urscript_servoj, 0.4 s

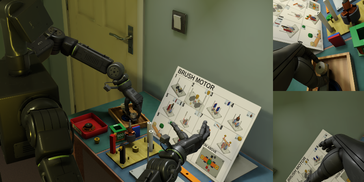R joints -6 52 -3 124 32 -5 116, 505 -220 250, 42 89 16, 90 -43 1, 81, tips 13 -10 103, 18 89 104, 3 90 105, -11 90 102, -24 88 86. L joints 93 57 -116 98 105 -33 -27, 523 215 54, -1 3 -100, -54 84 3, 21, tips 13 -16 104, 13 -63 105, 5 -36 59, -8 -35 51, -18 -33 47. Torso joints 675. Base. Camera -98 -1059 884, 40 80 -45, 90 -45 0
servoj([-0.1064, 0.9126, -0.0539, 2.1683, 0.5601, -0.0890, 2.0224]) # right
rq_move(0) # right
set_thumb([0.013, -0.010, 0.103]) # right
set_index([0.018, 0.089, 0.104]) # right
set_middle([0.003, 0.090, 0.105]) # right
set_ring([-0.011, 0.090, 0.102]) # right
set_little([-0.024, 0.088, 0.086]) # right
servoj([1.6286, 0.9888, -2.0324, 1.7097, 1.8293, -0.5725, -0.4768]) # left
rq_move(189) # left
set_thumb([0.013, -0.016, 0.104]) # left
set_index([0.013, -0.063, 0.105]) # left
set_middle([0.005, -0.036, 0.059]) # left
set_ring([-0.008, -0.035, 0.051]) # left
set_little([-0.018, -0.033, 0.047]) # left
set_torso([0.675])
set_base([0.000, 0.000, 0.0000])

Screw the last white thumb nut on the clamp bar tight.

servoj([-0.1049, 0.9128, -0.0544, 2.1677, 0.5600, -0.0900, 2.0234]) # right
servoj([1.5434, 1.0071, -1.9365, 1.9698, 0.7837, -0.8468, 1.1393]) # left
rq_move(186) # left
set_middle([0.005, -0.036, 0.062]) # left
set_ring([-0.008, -0.035, 0.055]) # left
set_little([-0.018, -0.033, 0.048]) # left
set_base([0.000, 0.000, 0.0006])
